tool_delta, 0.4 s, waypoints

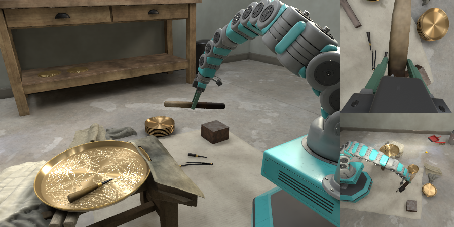R 106 469 1196, -30 94 14, 11 -12 99, 48. Camera 757, -1 40 92, 100 3 0

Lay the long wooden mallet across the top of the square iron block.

R397608541489493538491
